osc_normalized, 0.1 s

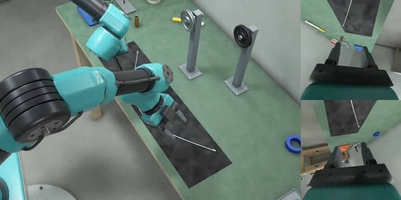R 642 -195 145, 49 -38 -78, 79 56 23, 53. L 575 169 146, 34 54 -77, -94 23 -25, 53. Camera 376 -722 1064, 20 56 -80, 94 -34 0

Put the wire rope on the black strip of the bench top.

done
